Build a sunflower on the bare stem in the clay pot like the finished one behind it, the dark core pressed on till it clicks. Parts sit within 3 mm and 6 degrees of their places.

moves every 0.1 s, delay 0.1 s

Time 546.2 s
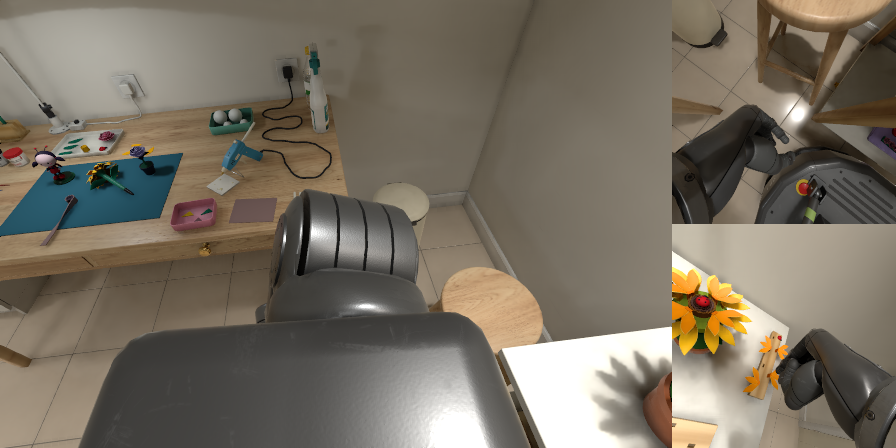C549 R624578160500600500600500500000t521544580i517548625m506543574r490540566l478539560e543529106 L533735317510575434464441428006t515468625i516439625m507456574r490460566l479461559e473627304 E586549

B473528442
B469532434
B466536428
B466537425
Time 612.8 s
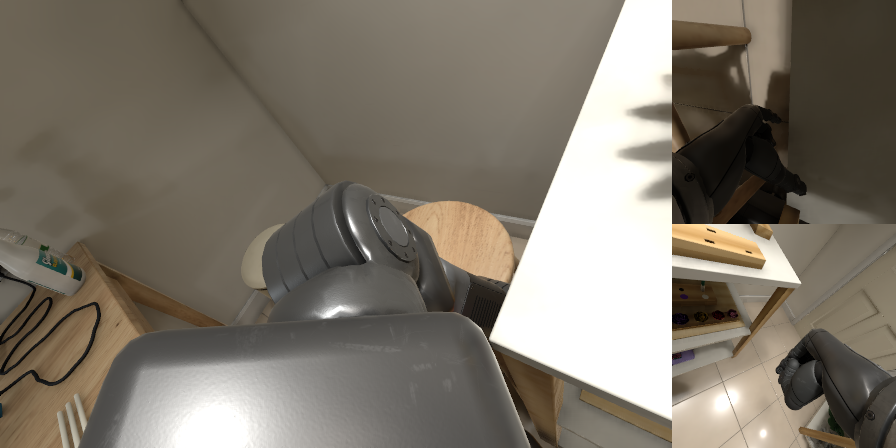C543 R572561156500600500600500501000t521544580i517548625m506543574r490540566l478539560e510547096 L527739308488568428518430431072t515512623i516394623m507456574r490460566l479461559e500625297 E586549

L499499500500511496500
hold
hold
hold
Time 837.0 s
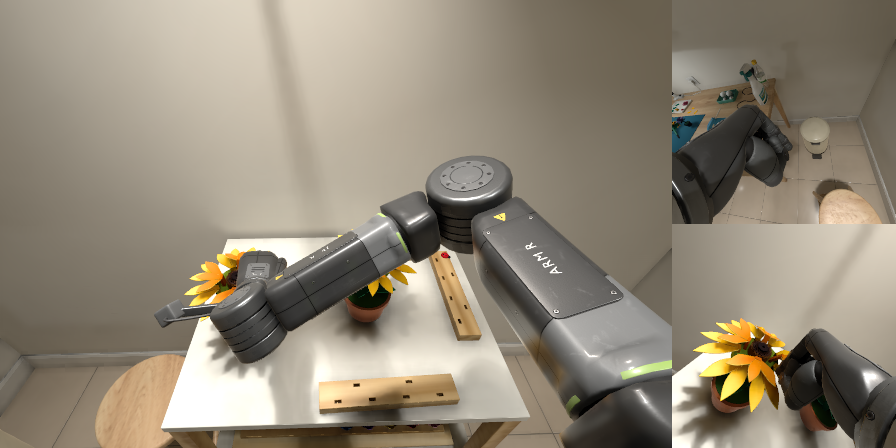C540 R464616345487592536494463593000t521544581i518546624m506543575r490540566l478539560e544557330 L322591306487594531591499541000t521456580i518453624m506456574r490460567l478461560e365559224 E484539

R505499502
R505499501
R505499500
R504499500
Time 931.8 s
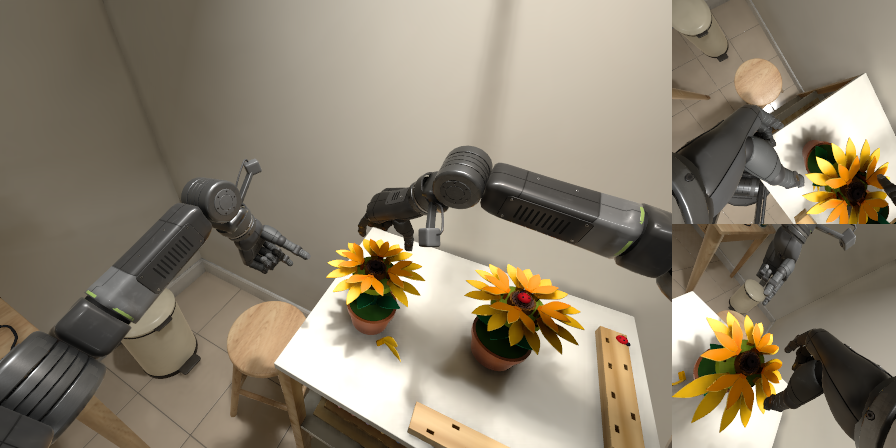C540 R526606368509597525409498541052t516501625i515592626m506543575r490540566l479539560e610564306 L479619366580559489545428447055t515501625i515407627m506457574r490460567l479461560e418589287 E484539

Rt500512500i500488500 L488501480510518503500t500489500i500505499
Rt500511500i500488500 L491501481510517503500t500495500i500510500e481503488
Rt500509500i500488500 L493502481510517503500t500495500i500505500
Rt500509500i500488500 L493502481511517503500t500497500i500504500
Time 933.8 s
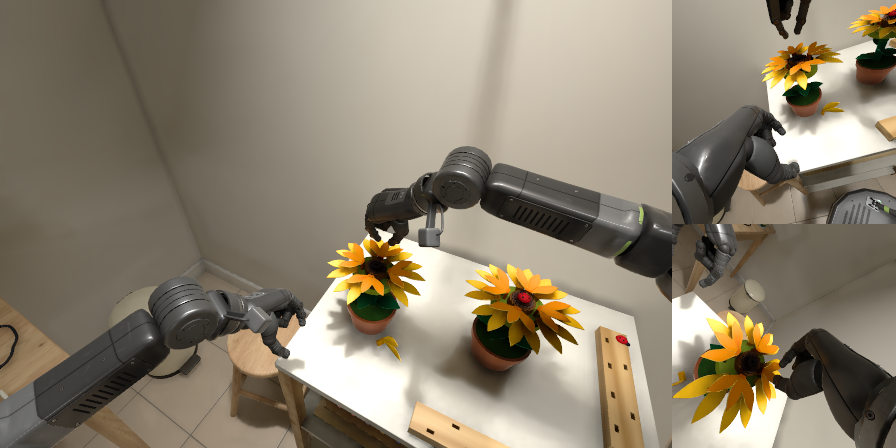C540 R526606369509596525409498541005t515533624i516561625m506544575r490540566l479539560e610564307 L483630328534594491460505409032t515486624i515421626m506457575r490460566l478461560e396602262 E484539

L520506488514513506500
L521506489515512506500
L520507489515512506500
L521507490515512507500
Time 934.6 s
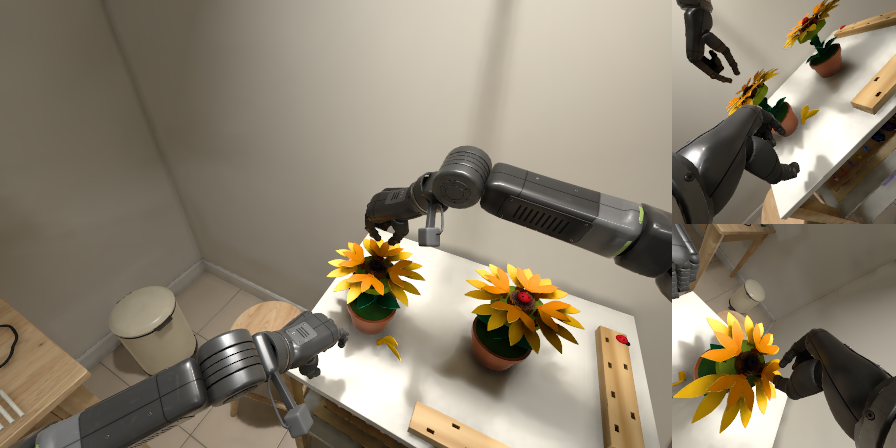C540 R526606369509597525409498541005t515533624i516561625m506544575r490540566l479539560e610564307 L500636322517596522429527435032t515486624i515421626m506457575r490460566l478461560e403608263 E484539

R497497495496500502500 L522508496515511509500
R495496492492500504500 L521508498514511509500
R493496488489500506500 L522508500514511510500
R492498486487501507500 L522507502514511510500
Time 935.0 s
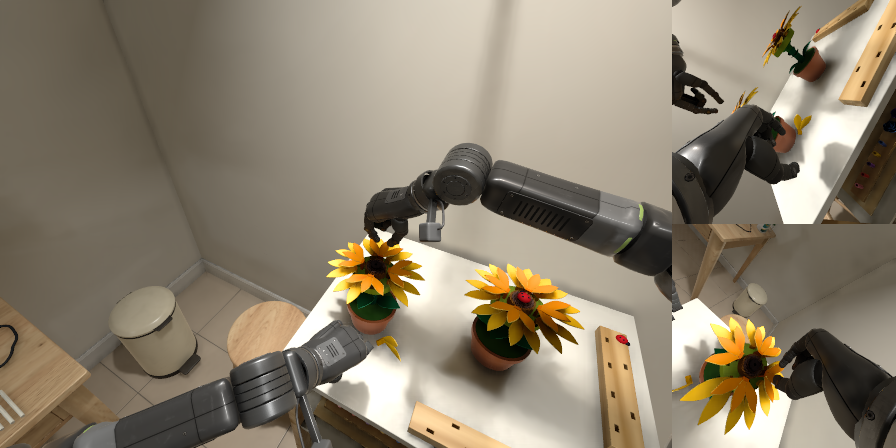C540 R525605367506598519409498541005t515533624i516561625m506544575r490540566l479539560e609564307 L509640322510591539416529454032t515486624i515421626m506457575r490460566l478461560e409610266 E484539

R492501485486501507500 L521507502514511510500
R492503487487500507500 L521508504514511511500
R493503489489500506500 L521508506513510512500
R495504491492500504500 L523509511512509512500
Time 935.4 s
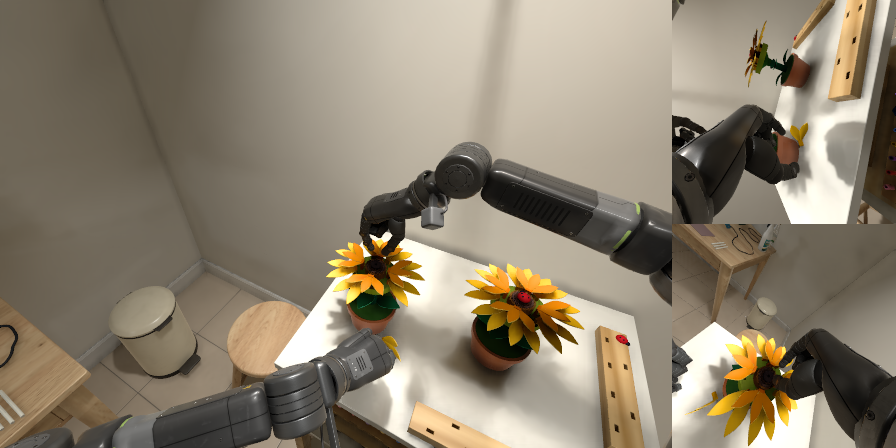C540 R522606361496600500410496543005t515533624i516561625m506544575r490540566l479539560e609565308 L517643324504583556407523473032t515486624i515421626m506457575r490460566l478461560e417610271 E484539

R496504493494500503500 L525511516511508513500
R496505493496500502500 L524514525508503513500
R497505494e501499499 L519514532505498511500e539491518
R497505494 L510512529502496508500
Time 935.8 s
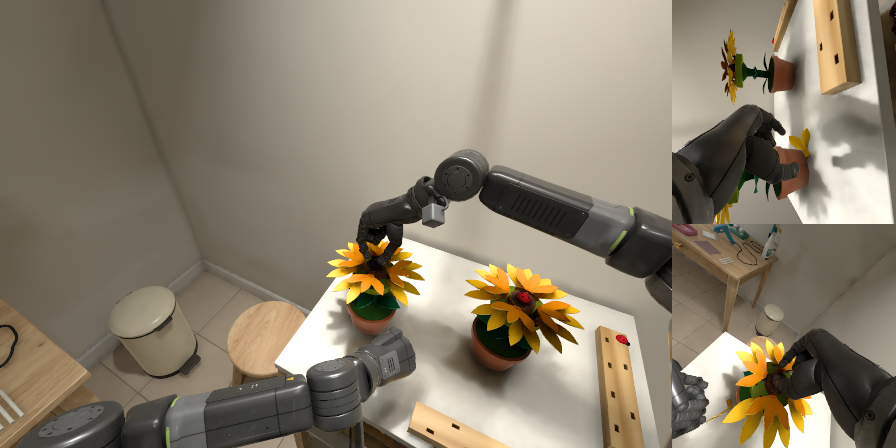C540 R520608358491599491410496543005t515533624i516561625m506544575r490540566l479539560e608567308 L527647331496574567402508485032t515486624i515421626m506457575r490460566l478461560e429608278 E484539

R498503496 L502507521501496505500
R498502497 L498503509
hold
L499499499500500500500
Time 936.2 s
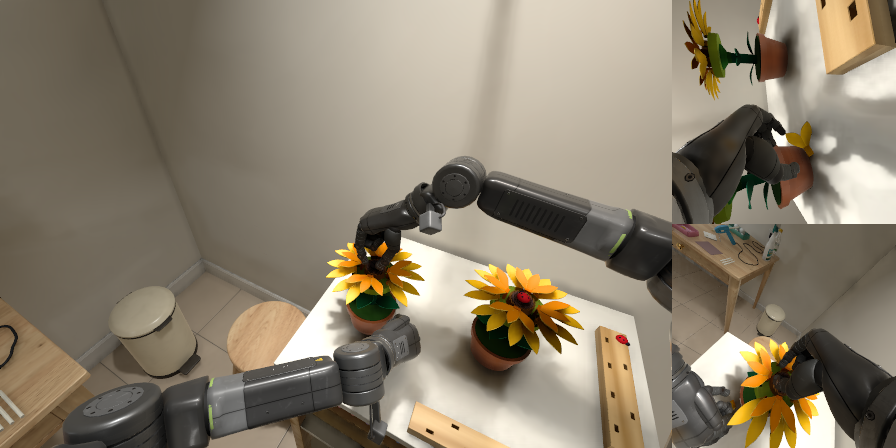C540 R519610356491599490410496543005t515533624i516561625m506544575r490540566l479539560e608567307 L529652341486572568402500480032t515486624i515421626m506457575r490460566l478461560e437606281 E484539

hold
L500499499
hold
hold
L497503498
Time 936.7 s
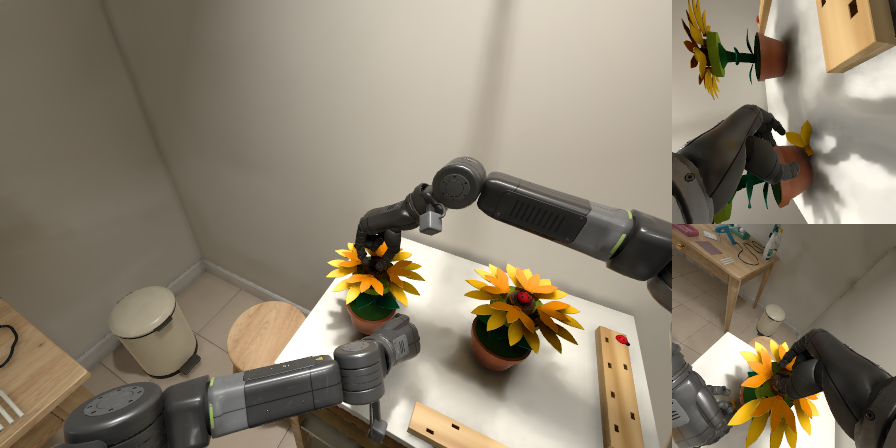C540 R519610356491599490410496543005t515533624i516561625m506544575r490540566l479539560e609567307 L529652341486572568402500480032t515486624i515421626m506457575r490460566l478461560e438606281 E484539

L495507498
L494509498
L494507497
L494505497
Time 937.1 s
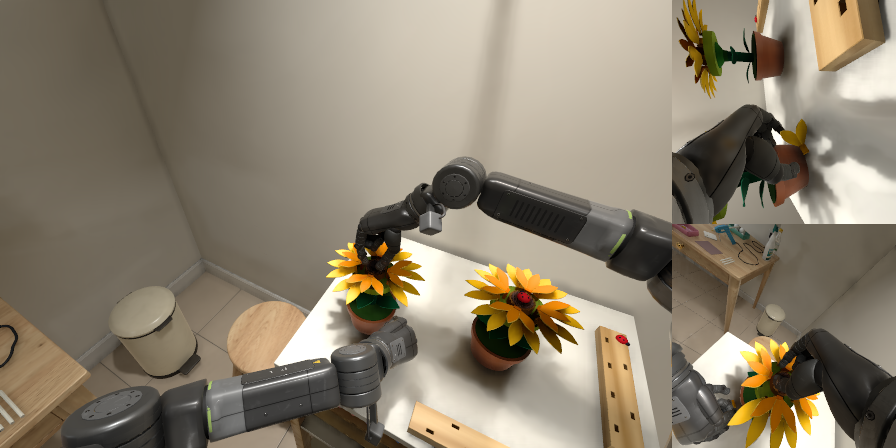C540 R519610356491599490410496543005t515533624i516561625m506544575r490540566l479539560e609567307 L528654341486572568402500480032t515486624i515421626m506457575r490460566l478461560e437607280 E484539

L495502496
L496499494
L496497492
L496497492
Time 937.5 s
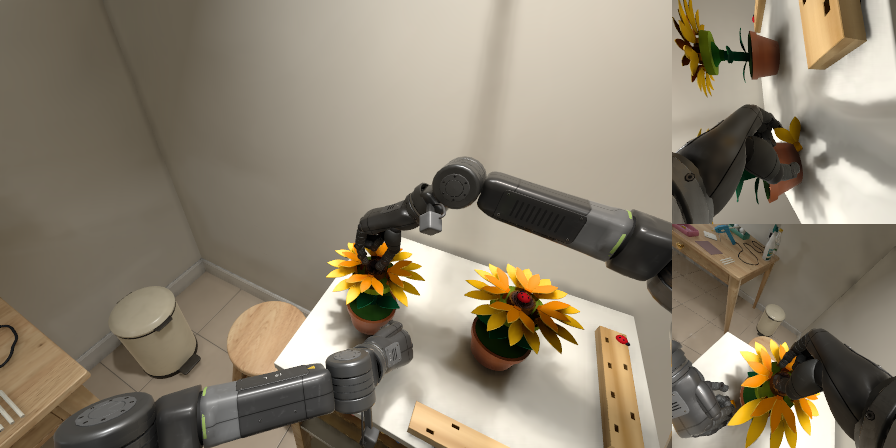C540 R519610356491599490410496543005t515533624i516561625m506544575r490540566l479539560e609567307 L526656339486572568402500480032t515486624i515421626m506457575r490460566l478461560e435608279 E484539

L495498492
L494498491
L494499491
L494500491
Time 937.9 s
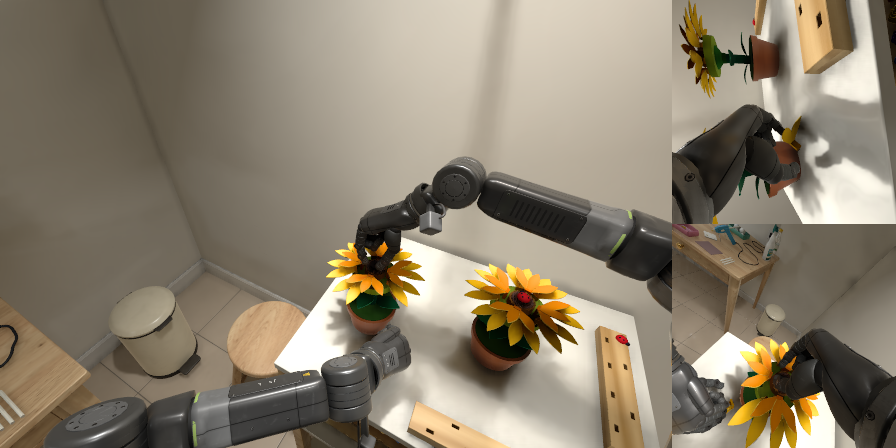C540 R519610356491599490410496543005t515533624i516561625m506544575r490540566l479539560e609567307 L524655336486572568402500480032t515486624i515421626m506457575r490460566l478461560e432609278 E484539

L494501491
L494500493
L494500494
L494500495
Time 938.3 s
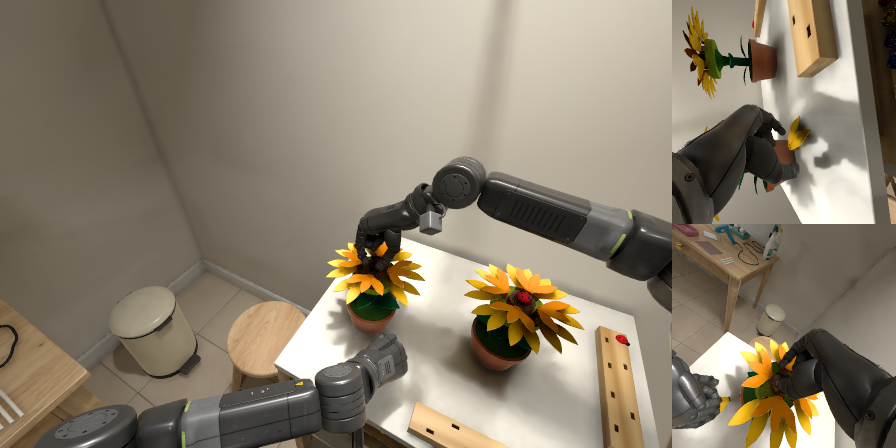C540 R519610357491599490410496543005t515533624i516561625m506544575r490540566l479539560e609567307 L522655333486572568402500480032t515486624i515421626m506457575r490460566l478461560e430610276 E484539

L495500496
L496500497
L497499497t500498500i500503500
L499495499t500492500i500509500
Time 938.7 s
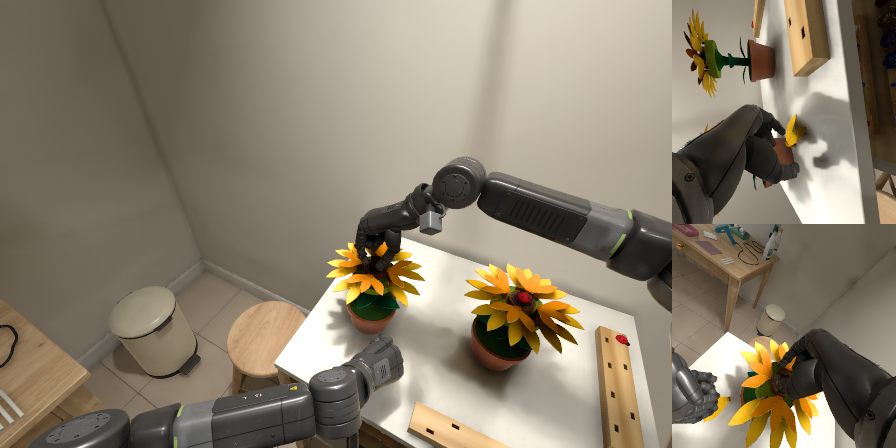C540 R519610357491599490410496543005t515533624i516561625m506544575r490540566l479539560e609567307 L520656332486572568402500480032t515486624i515421626m506457575r490460566l478461560e428610275 E484539

L502490501t500488500i500512500
L505489505497496499500t500498500i500502500m500500499r500500499l501500499
L508491507494491498500t500498500i500502500m500500498r500500498l501500498
L511493510492488497500t500498500i500503500m500500499r499500500l500501500e523497508
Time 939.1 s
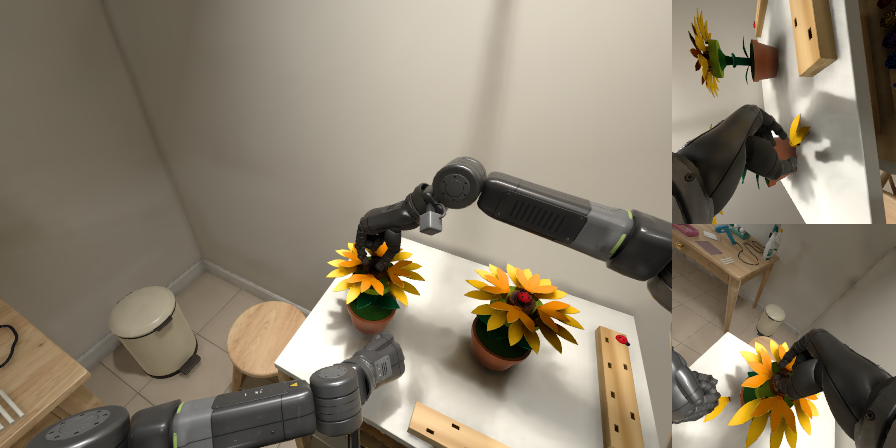C540 R519610357491599490410496543005t515533624i516561625m506544575r490540566l479539560e609567307 L521653333485573567402500478019t515477624i515430626m506457574r490460566l479461560e429609276 E484539

L511496512491487497500t500496500m500500501r500500501l500500501
L508498511493490498500t500498499i500503499m500500501r500500501l500500501
L505500508495493498500t500498499i500503499m500500499r500500499l500500499
L502500504t500498500i500501500m500499500r499500500l500500499
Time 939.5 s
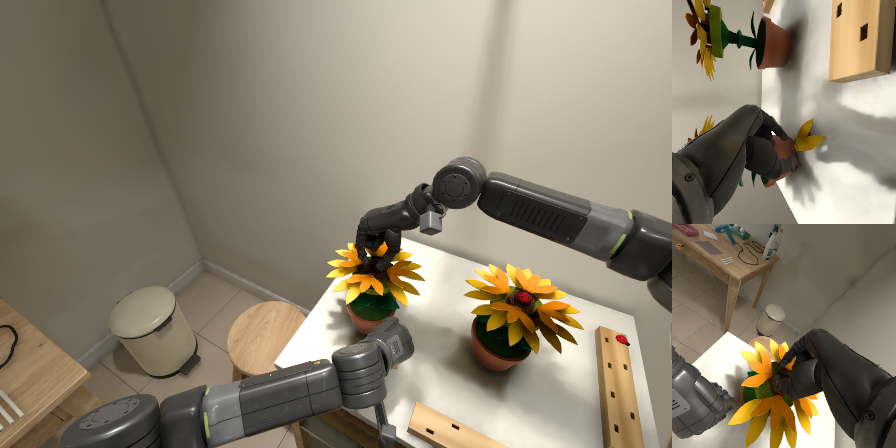C540 R519610357491599490410496543005t515533624i516561625m506544575r490540566l479539560e608567307 L525652337478581555407500463016t515475624i515432626m506457574r490460566l479461560e438608279 E484539

Lm500500501r499500500l501500500
Li500499500m500500501r500500501l500500501
hold
hold
hold
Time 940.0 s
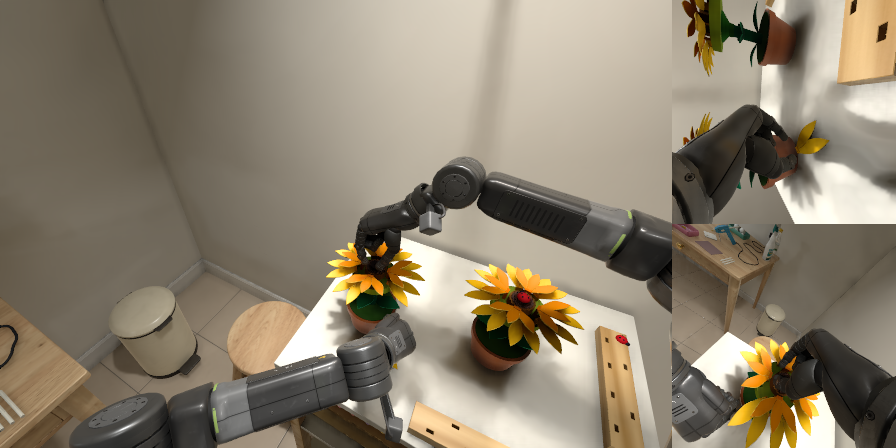C540 R519610356491599490410496543005t515533624i516561625m506544575r490540566l479539560e609567307 L526653338477582553408500460014t515473624i515433625m506457574r490460566l478461560e440608279 E484539

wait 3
L497503504501499499500
L495508508501499498500
L494511507501499498500
L496509504
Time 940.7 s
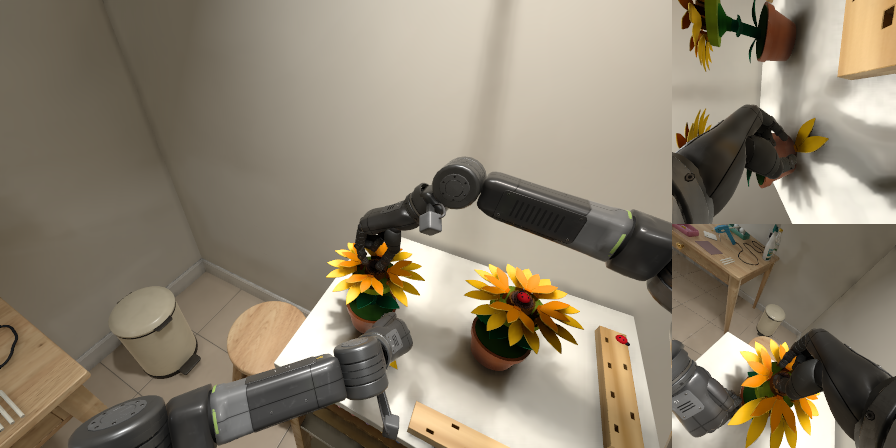C540 R519610357491599490410496543005t515533624i516561625m506544575r490540566l479539560e609567307 L524655340478582553409502459014t515473624i515433625m506457574r490460566l478461560e439609279 E484539

L498507502
L500506500t500498500i500502500
L500504499i500501500r500500499l501500499
L500502498m500500499
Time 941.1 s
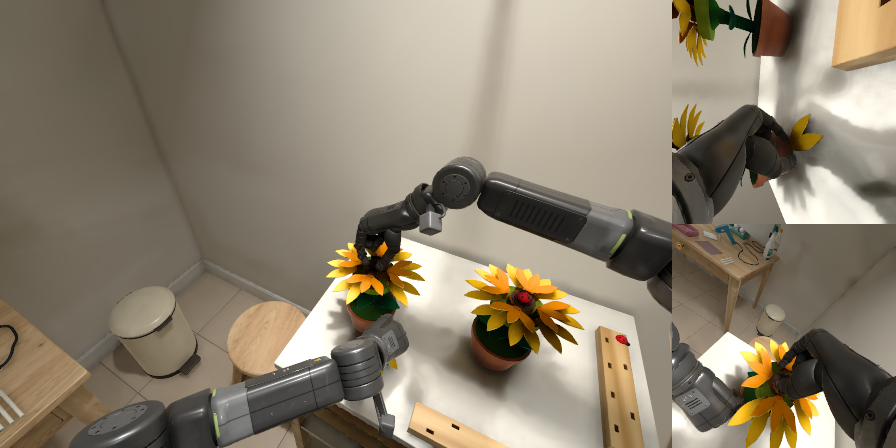C540 R519610356491599490410496543005t515533624i516561625m506544575r490540566l479539560e609567307 L524658341478582553409503459013t515473624i515434625m506457574r490460566l478461560e439610278 E484539

Lt500498500i500503500m499500500
L499500499t500499500i500501500m500500499
Lt500499500m500500501l500500501
Lt500496500i500504500r500500501
hold
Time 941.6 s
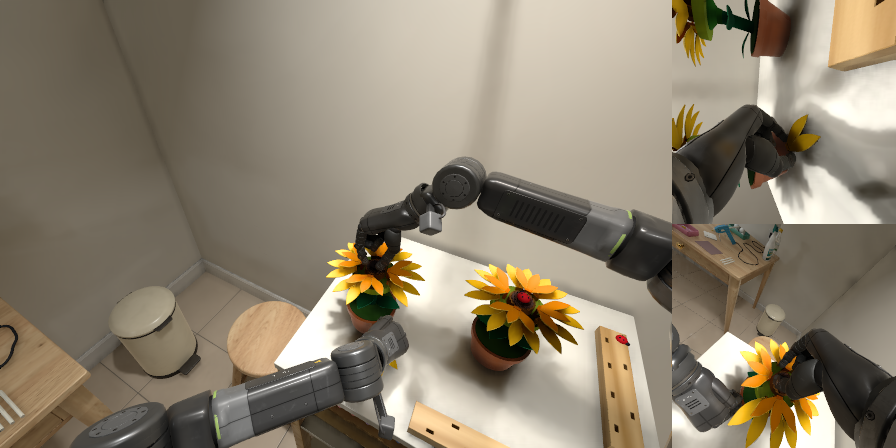C540 R519610356491599490410496543005t515533624i516561625m506544575r490540566l479539560e609567307 L524659341478582553409503459010t515471624i516435625m506457574r490460566l479461559e440611277 E484539

Lt500496500i500504500
Lt499496500i500505500
Lt499500500i500501500
Lt500499500i500502500m500500499r500500499l500500499
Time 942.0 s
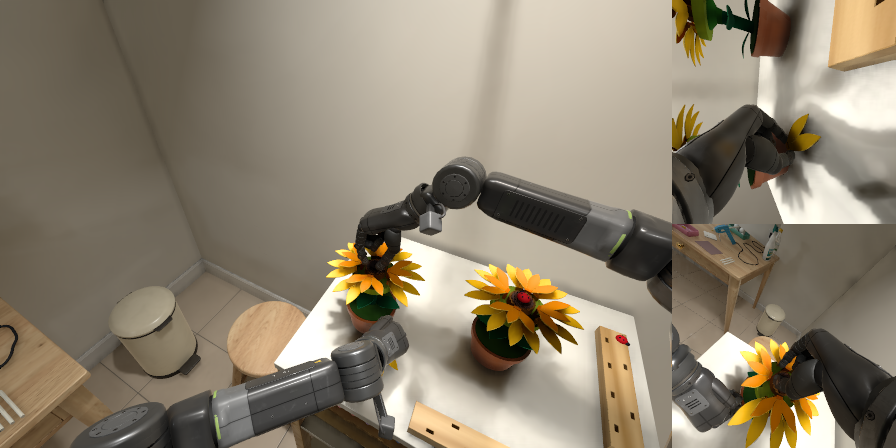C540 R519610356491599490410496543005t515533624i516561625m506544575r490540566l479539560e609567307 L524659341478582553409503459003t515466624i516440625m506457575r490460566l479461560e440611277 E484539

Lt500498499m500500498r500500498l500500498
Li500502500
Lm500500498
Lt500499500i500502499
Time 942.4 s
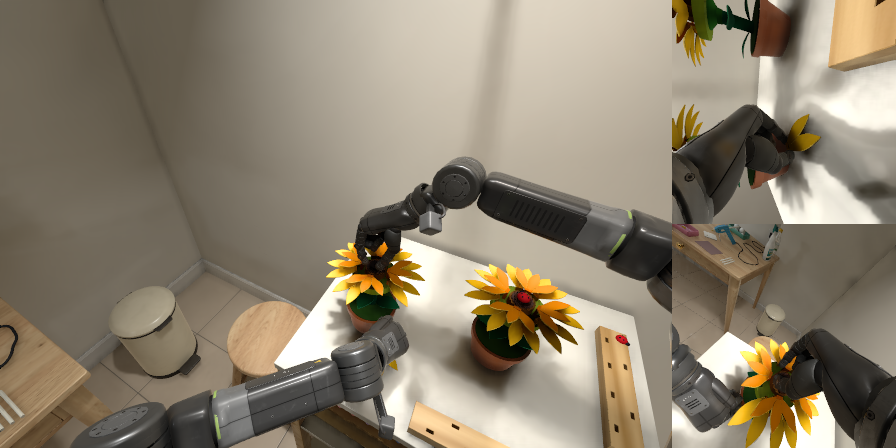C540 R519610356491599490410496543005t515533624i516561625m506544575r490540566l479539560e609567307 L524659341478582553409503459002t515465624i516441626m506456573r490460565l478461558e440611277 E484539

L500498499r500499499
L500497498
L501495496t500498500
L502493493
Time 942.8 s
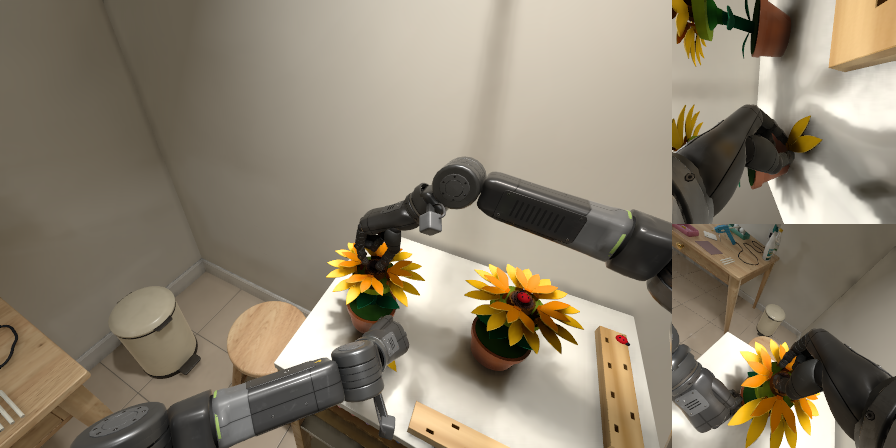C540 R519610356491599490410496543005t515533624i516561625m506544575r490540566l479539560e609567307 L524659341478582553409503459002t515466624i516442625m506456572r490459564l478461558e440611277 E484539

L504490489
L505489486
L506489485
L505490486
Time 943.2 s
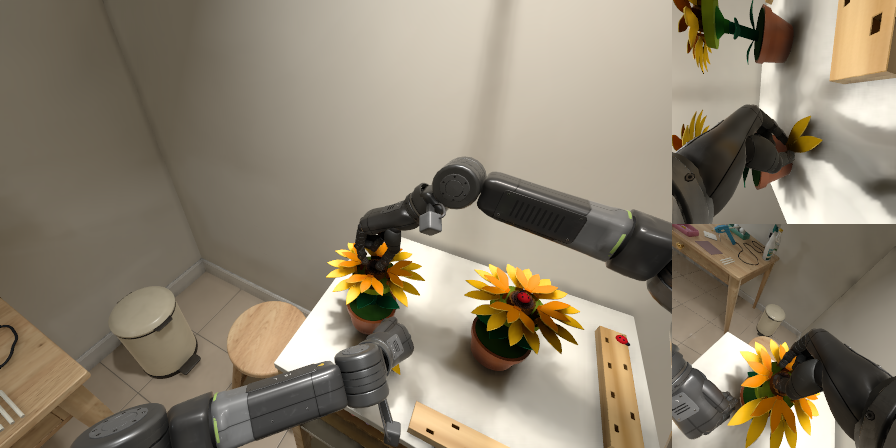C540 R519610356491599490410496543005t515533624i516561625m506544575r490540566l479539560e609567307 L526656338478582553409503459002t515466625i516441625m506456572r490459564l478461558e440611277 E484539

L503493490
hold
hold
hold
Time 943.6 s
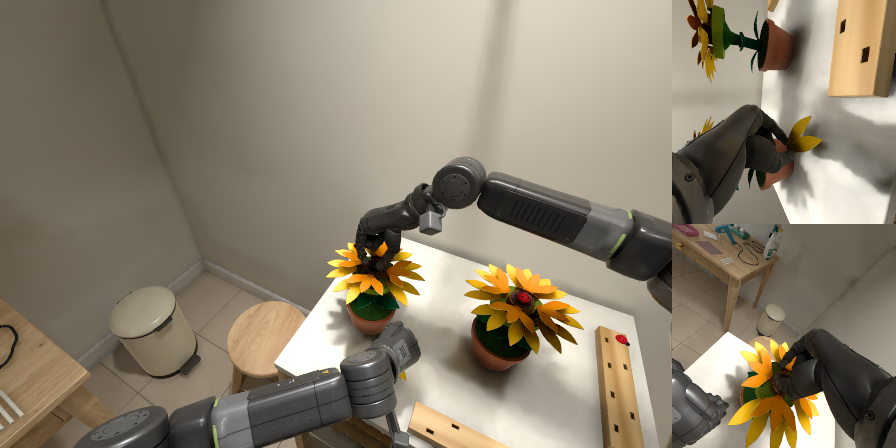C540 R519610357491599490410496543005t515533624i516561625m506544575r490540566l479539560e609567307 L527653334478582553409503459002t515466625i516441625m506456572r490459564l478461558e440611276 E484539

hold
hold
Li500501500
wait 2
L500503499499500500500
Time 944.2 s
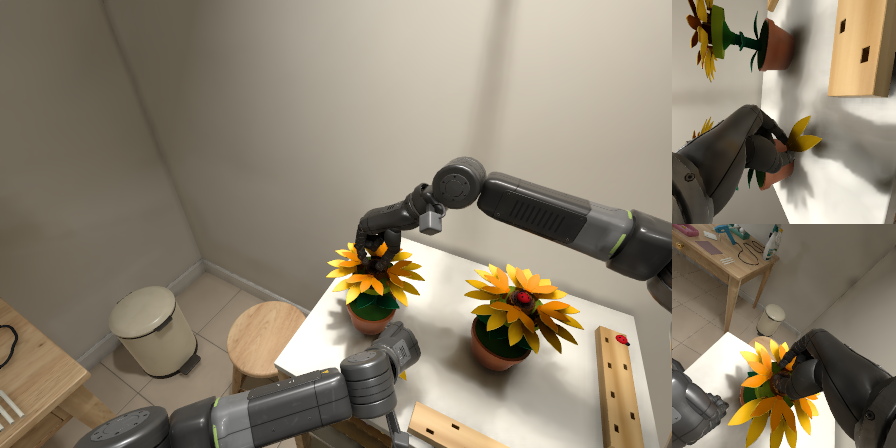C540 R519610357491599490410496543005t515533624i516561625m506544575r490540566l479539560e609567307 L527653334478582553409503459002t515465625i516441625m506456572r490459564l478461558e440611276 E484539

L500508498498500499500
L500511497
L500511497499500500500
L500508498
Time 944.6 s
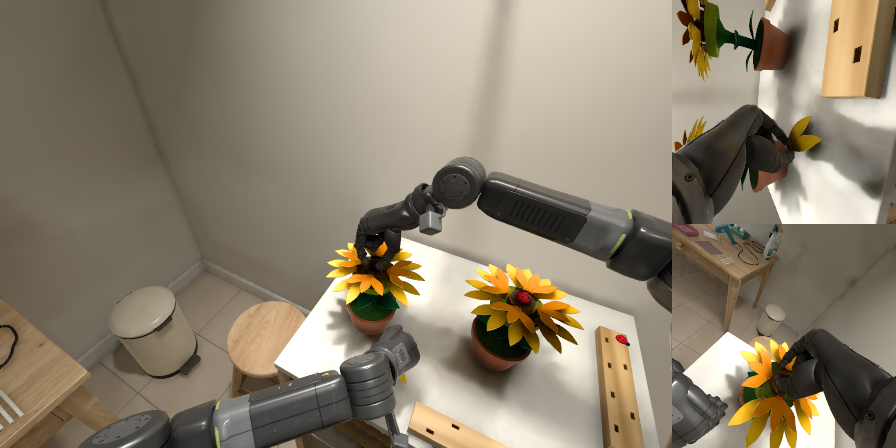C540 R519610356491599490410496543005t515533624i516561625m506544575r490540566l479539560e609567307 L527657334479583552409502459002t515465625i516441626m506456572r490459564l478461558e440612276 E484539

L500504499
L500501499
L499500499
L499500499t500499500i500501500
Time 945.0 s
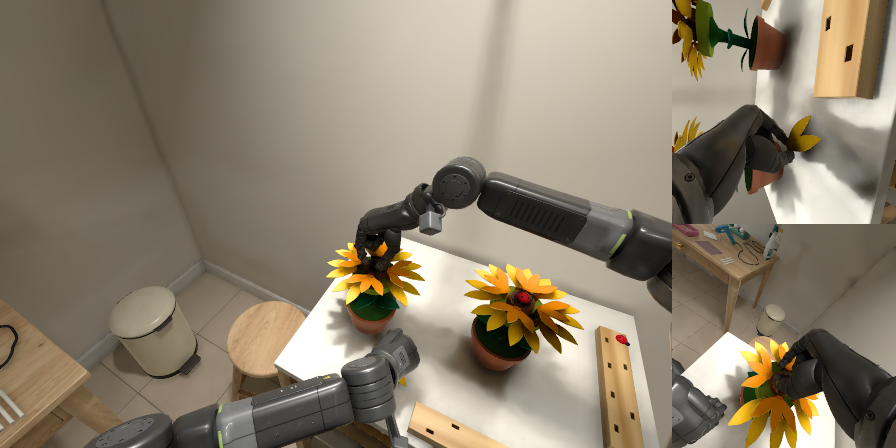C540 R519610357491599490410496543005t515533624i516561625m506544575r490540566l479539560e609567307 L528659333478583552409502459002t515465625i516441626m506456572r490459564l478461558e441613275 E484539

Lt500501500i500499500
Lt500502500i500498500
Lt500502500i500497500
Lt500503500i499497500
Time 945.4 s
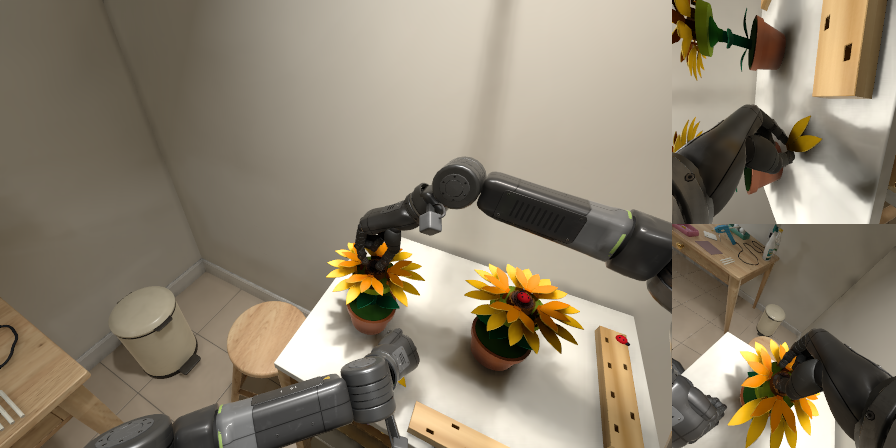C540 R519610357491599490410496543005t515533624i516561625m506544575r490540566l479539560e609567307 L528659333479583552409502459004t515467625i516440625m506456572r490459564l478461558e441613275 E484539

Lt500506500i499494500m500500501r500500501l500500501
Lm500500502r500500502
hold
hold
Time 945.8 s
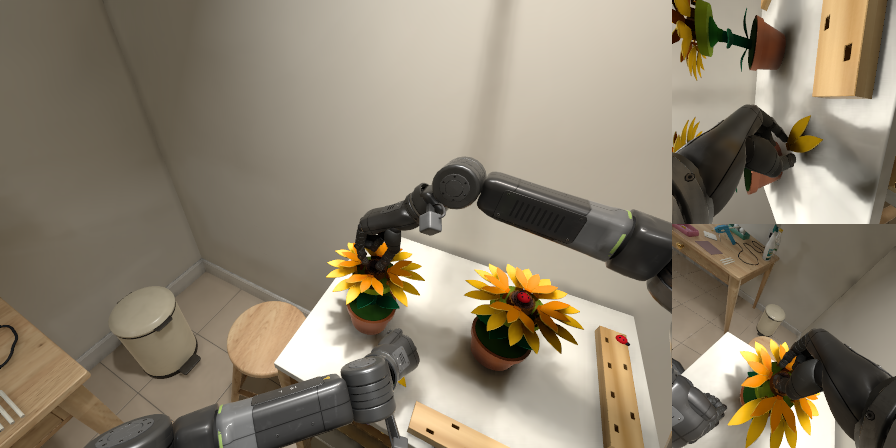C540 R519610357491599490410496543005t515533624i516561625m506544575r490540566l479539560e609567307 L528659333479583552409502459012t515473625i515434625m506456574r490459565l478461559e441613275 E484539

L499498499499500499500
L499498499495502498500e497494507
L499497500491503496500
L499497501489504495500
L499497500487505494500
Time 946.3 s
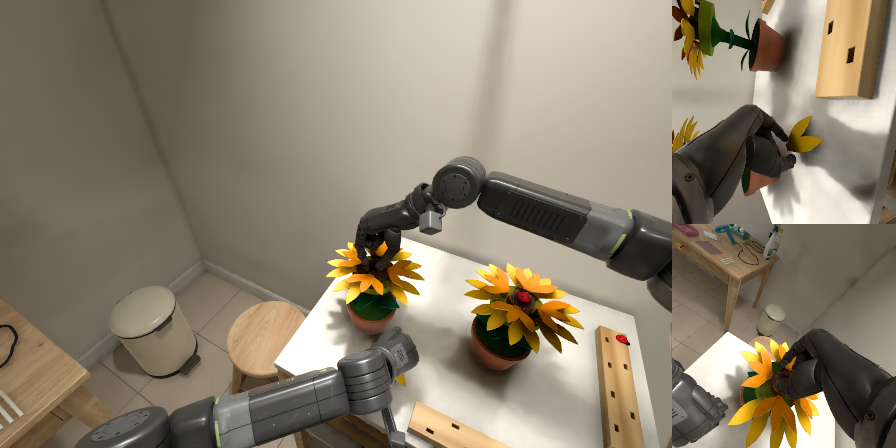C540 R519610356491599490410496543005t515533624i516561625m506544575r490540566l479539560e608567307 L528659333482587547408502461013t515473625i515434626m506456574r490459566l478461559e440611277 E484539

L499497500487506494500
L499496500488505495500
L499497500492503496500
hold
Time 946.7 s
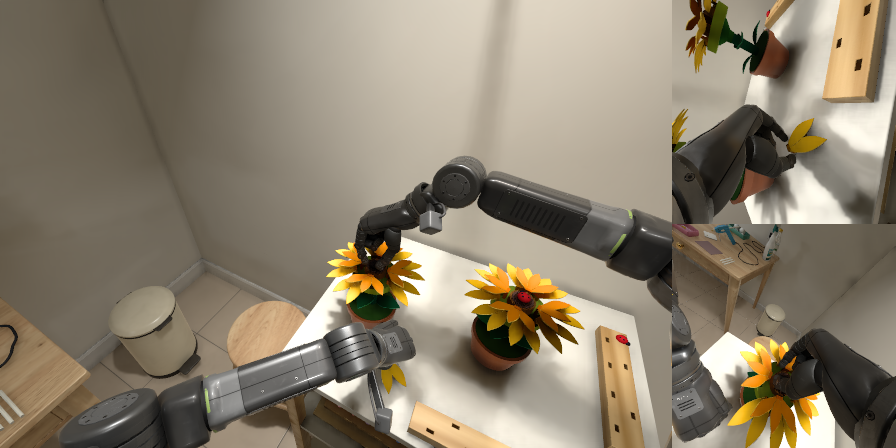C540 R519610356491599490410496543005t515533624i516561625m506544575r490540566l479539560e609567307 L528658333491595532406502467013t515473625i515434626m506456574r490459566l478461559e437607280 E484539

hold
hold
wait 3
R499502499
R500505498
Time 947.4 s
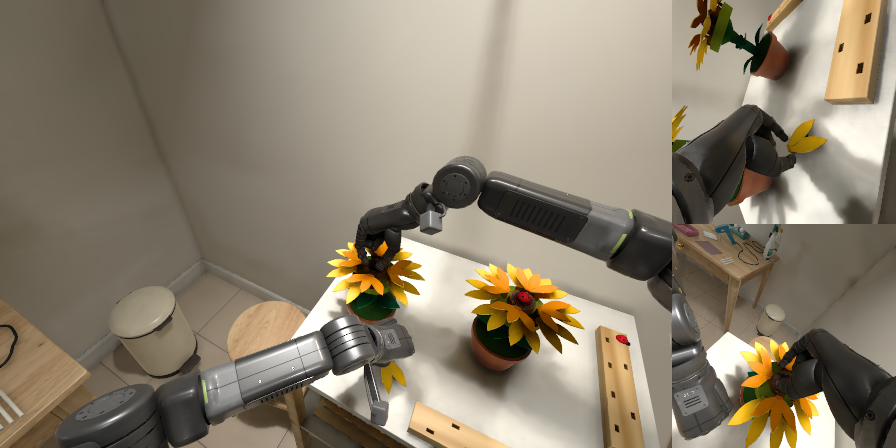C540 R519610356491599490410496543005t515533624i516561625m506544575r490540566l479539560e609567307 L528658333493596529405503468013t515473625i515434626m506456574r490459566l478461559e437606281 E484539

R500507498
R500506499
R499504499
R499503499
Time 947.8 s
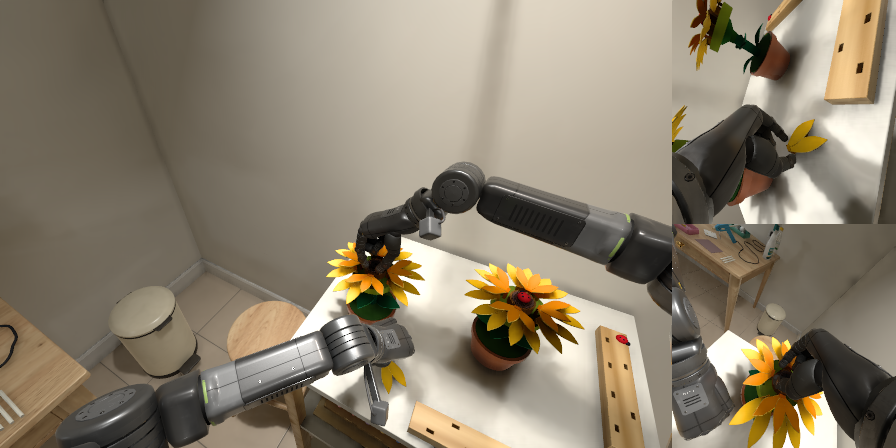C540 R519612356491599490410496543005t515533624i516561625m506544575r490540566l479539560e609567307 L528658333493596529405503468013t515473625i515434626m506456574r490459566l478461559e437606281 E484539

hold
R499500499
hold
hold
hold
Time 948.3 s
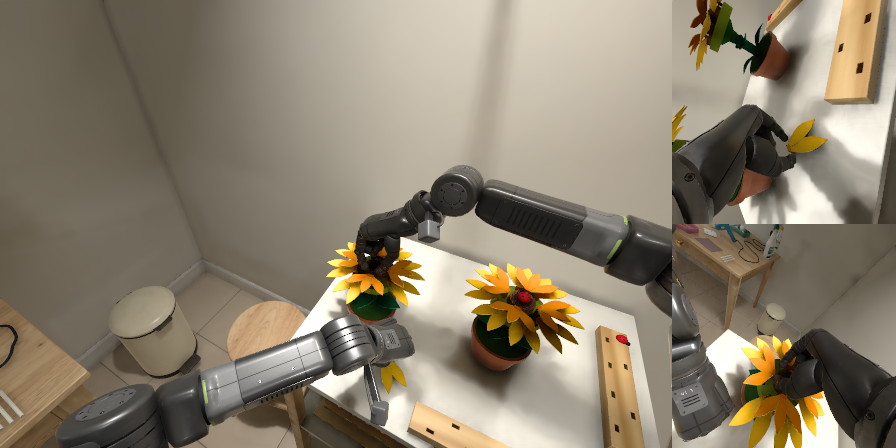C540 R519614356491599490410496543005t515533624i516561625m506544575r490540566l479539560e609568307 L528658333493596529405503468013t515473625i515434626m506456574r490459566l478461559e437606281 E484539

hold
R499499498500499500500
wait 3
R500501499500502500500
R499503498500503500500
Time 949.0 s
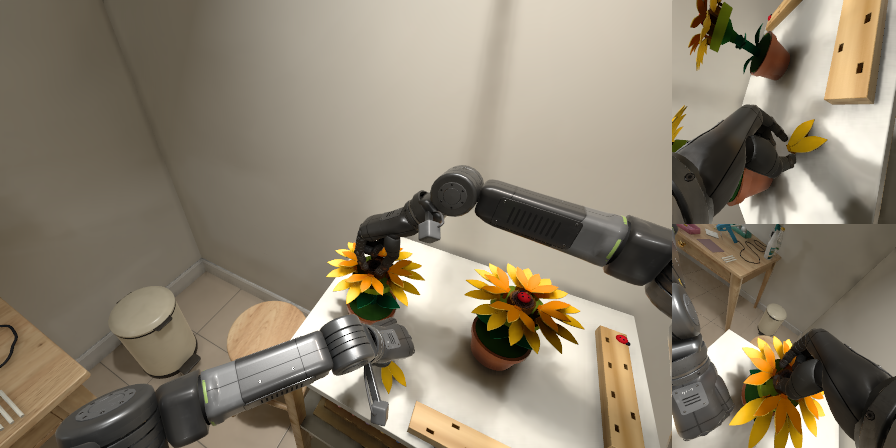C540 R519614356491599490409496542005t515533624i516561625m506544575r490540566l479539560e609568307 L528658333493596529405503468013t515473625i515434626m506456574r490459566l478461559e437606281 E484539

R499504498
R499503498500501499500
R500502499
R499502499
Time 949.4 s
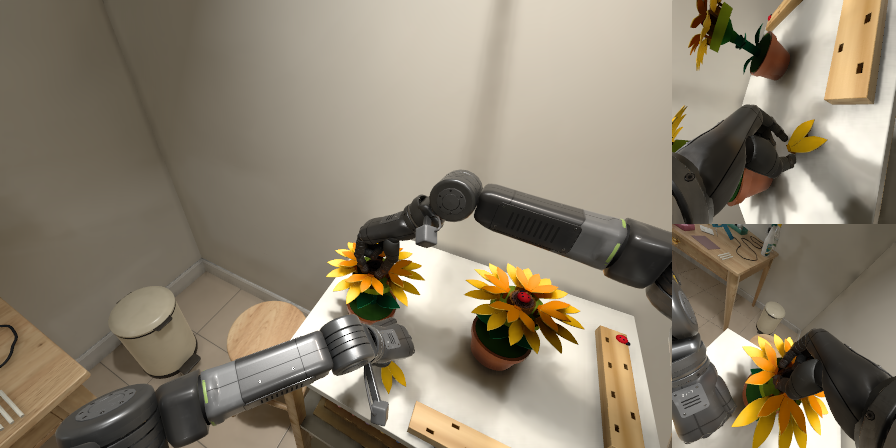C540 R519616356491599490411497545005t515533624i516561625m506544575r490540566l479539560e609568307 L528658333493596529405503468013t515473625i515434626m506456574r490459566l478461559e437606281 E484539

R499502499
R499502498
R499501498
R499501498
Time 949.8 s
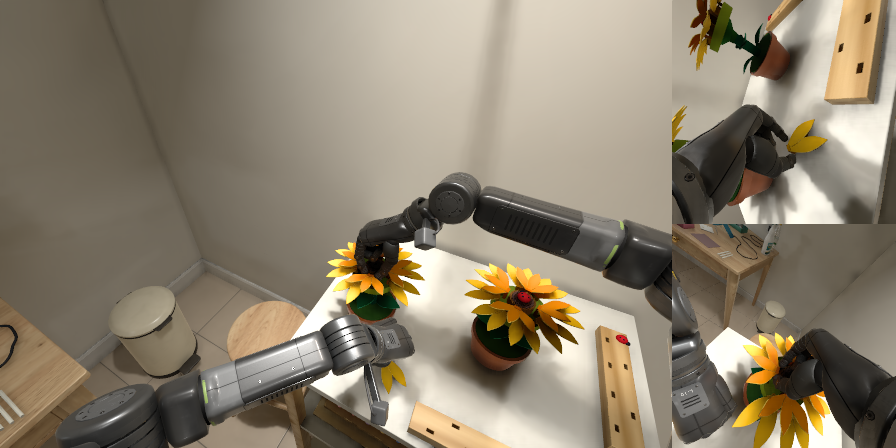C540 R519617356492599490411497545005t515533624i516561625m506544575r490540566l479539560e609569307 L528658333493596529405503468013t515473625i515434626m506456574r490459566l478461559e437606281 E484539

R499501498
R499501498
R499501498
R499501498
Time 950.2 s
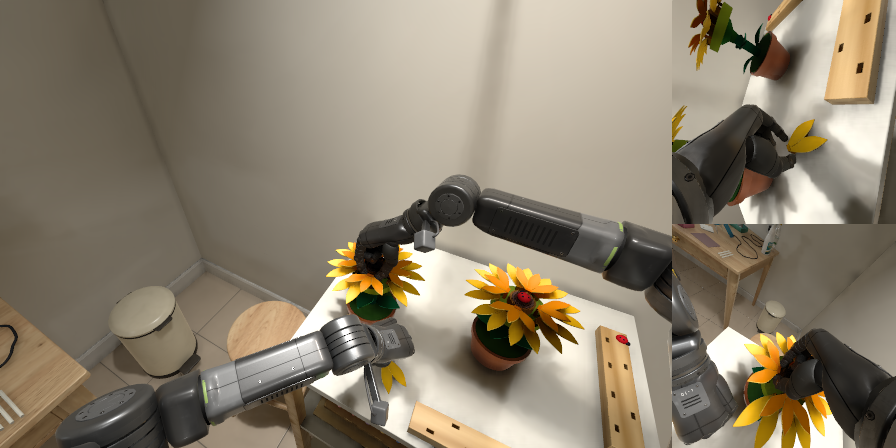C540 R519618356491599490411497545005t515533624i516561625m506544575r490540566l479539560e609569307 L528658333493596529405503468013t515473625i515434626m506456574r490459566l478461559e437606281 E484539

hold
R499499498
R499499498t500502500i500498500
Rt500504500i500496500
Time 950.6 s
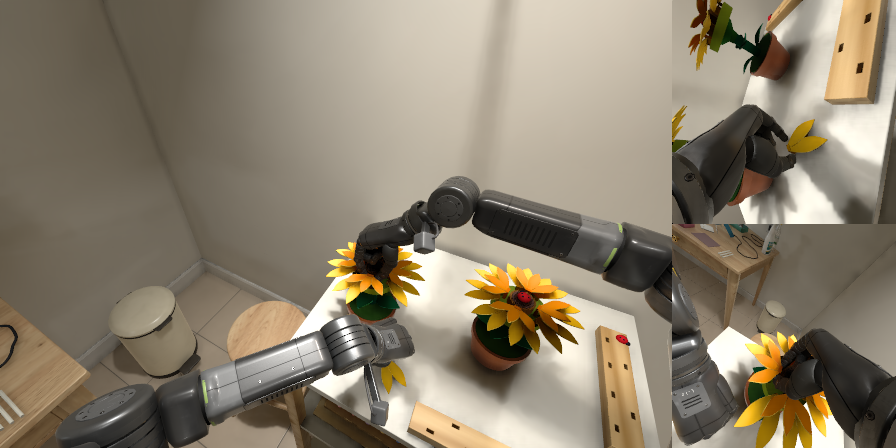C540 R519618356491599490411497545005t515533624i516561625m506544575r490540566l479539560e609569307 L528658333493596529405503468013t515473625i515434626m506456574r490459566l478461559e437606281 E484539

R498499499t500500501i500499500
Rt500501500i500499500m500500499r500500499l500500499
Rt500502499i500497499m500500498r500500498
hold
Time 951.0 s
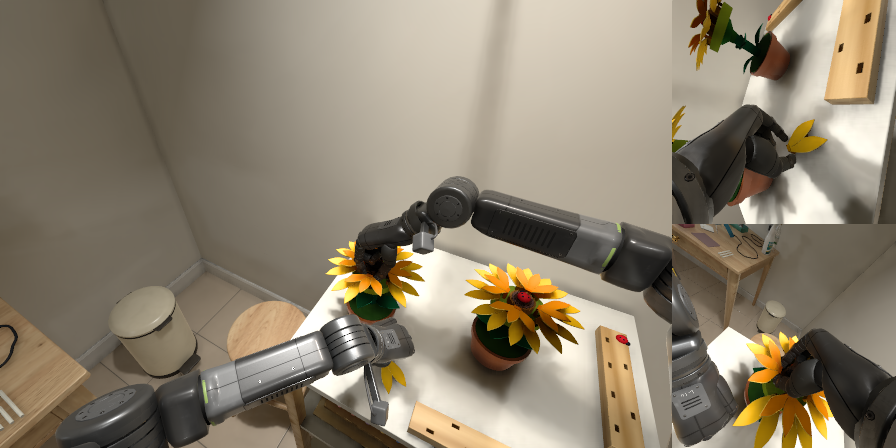C540 R519618356491599490411497545003t515534625i516560626m506544574r490540566l479539559e608569307 L528658333493596529405503468013t515473625i515434626m506456574r490459566l478461559e437606281 E484539

Rm500500498l500500499
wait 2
Rr500501499
R500498499499500501500
R500497499
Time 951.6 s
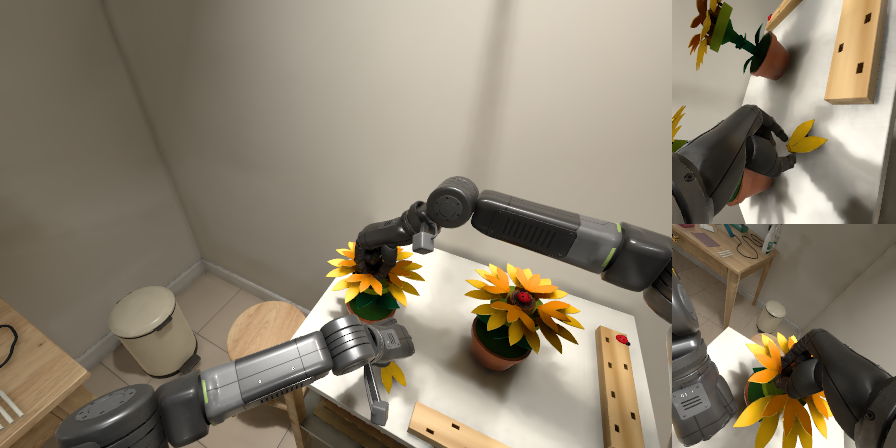C540 R519618356491599490411497545002t515534624i516559625m506544572r490540564l479539558e608569307 L528658333493596529405503468013t515473625i515434626m506456574r490459566l478461559e437606281 E484539

R500496499
R499495499499500500500
R499495499
R499494499
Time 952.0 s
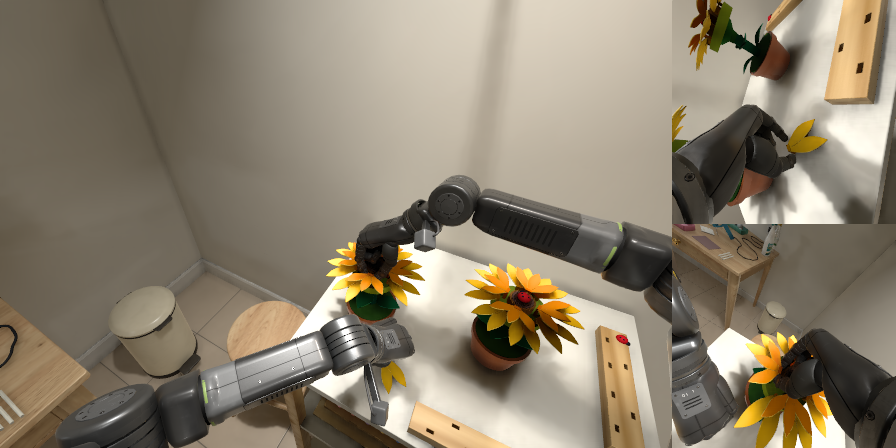C540 R519618356491599489411497545003t515534624i516559625m506544572r490541564l479539558e608569307 L528658333493596529405503468013t515473625i515434626m506456574r490459566l478461559e437606281 E484539

R499493498
R499494498
R499495498
R499494499501500500500
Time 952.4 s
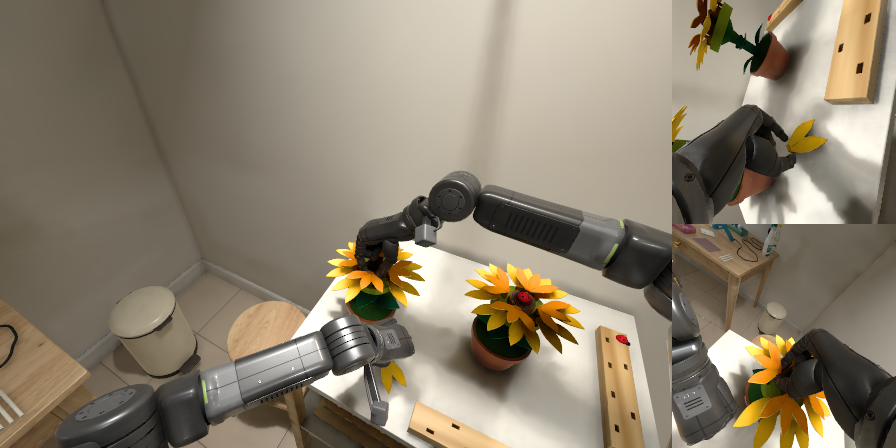C540 R519616356490599488411497545002t515534624i516559625m506544572r490541564l479539558e608569307 L528658333493596529405503468013t515473625i515434626m506456574r490459566l478461559e437606281 E484539

R499493498
R499492498501500499500
R499492498501500499500
R499494498
